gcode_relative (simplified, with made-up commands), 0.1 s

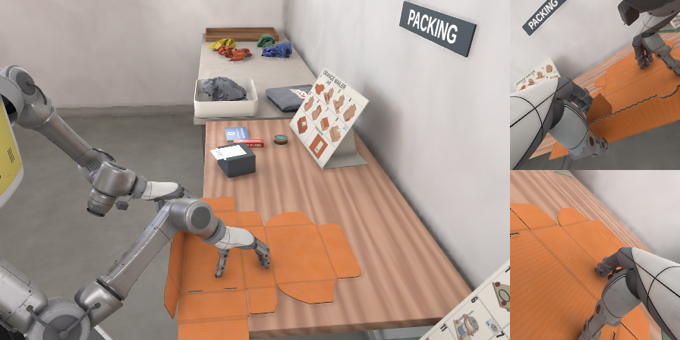R 668 -51 16, 5 0 -100, 96 26 4, 104, tips 9 -10 133, 25 112 135, 7 112 136, -11 113 131. L 510 111 52, 35 2 -94, -91 -22 -34, 45, tips 14 -21 134, 25 -83 135, 7 -82 135, -11 -82 132. Base. Camera 635 -819 756, 8 86 -51, 100 -8 1

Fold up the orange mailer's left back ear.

T1 G91 G1 X0.0 Y0.0 Z0.0 A0.0 B0.0 C0.0 S91.8
T2 G91 G1 X-0.7 Y9.4 Z-1.2 A0.5 B-1.4 C-1.2 S50.2
T2 M100 (thumb) -0.6 2.5 0.1
T2 M100 (index) -0.2 -1.9 -0.1
T2 M100 (middle) 0.0 -2.3 0.1
T2 M100 (ring) 0.0 -2.3 0.0
